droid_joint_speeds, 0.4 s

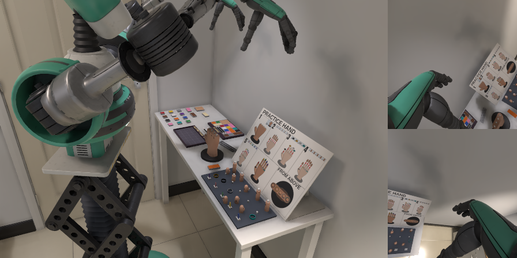R joints 123 16 -83 79 -96 95 -118, 492 14 630, 0 0 -100, 100 0 0, 96, tips 15 -12 123, 21 106 124, 4 106 125, -13 107 122, -28 104 102. L joints 14 109 18 97 107 -81 13, 407 434 617, 0 0 -100, -100 0 0, 96, tips 15 12 123, 21 -106 124, 4 -106 125, -13 -107 122, -28 -104 102. Torso joints 377. Base. Camera 336 -772 792, -4 88 -47, 100 5 1

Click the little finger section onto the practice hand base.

[0.00, 0.00, 0.00, 0.00, 0.00, 0.00, 0.00, 0.00, 0.000, 0.000, 0.000, 0.000, 0.000, 0.000, 0.000, 0.000, 0.000, 0.000, 0.000, 0.000, 0.000, 0.000, 0.000, 0.00, 0.00, 0.00, 0.00, 0.00, 0.00, 0.00, 0.15, 0.000, 0.000, 0.000, -0.012, 0.000, 0.000, 0.001, 0.130, -0.060, 0.003, 0.120, -0.035, 0.009, 0.084, 0.009, 0.000, 0.000, 0.000, 0.000]
